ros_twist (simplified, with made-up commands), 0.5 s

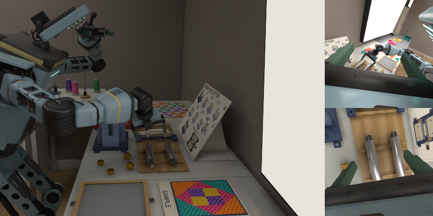R 592 -233 116, 24 47 -85, 96 0 27, 110. L 373 73 516, 49 -87 -7, -87 -50 2, 110. Base. Camera 491 -1409 554, 12 96 -26, 99 -12 2

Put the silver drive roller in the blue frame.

right_twist: {linear: {x: -0.011, y: 0.006, z: -0.070}, angular: {x: 0.00, y: 0.00, z: -0.02}}
right_gripper: {position: 0.049}
left_twist: {linear: {x: 0.000, y: 0.000, z: 0.000}, angular: {x: 0.00, y: 0.00, z: 0.00}}
left_gripper: {position: 0.110}
cmd_vel: {linear: {x: 0.000, y: 0.000}, angular: {z: 0.000}}
